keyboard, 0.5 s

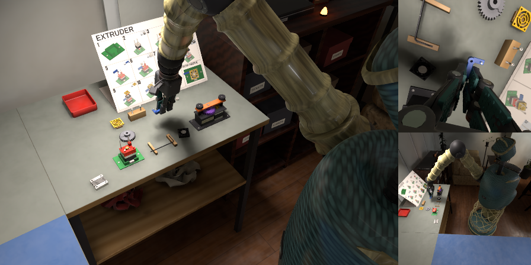R -103 802 986, -13 98 11, -61 -17 77, 7. Base. Camera 895, 2 68 73, 100 -2 0

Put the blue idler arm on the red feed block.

> a37 r16 s37 i12 q34 j2 x6
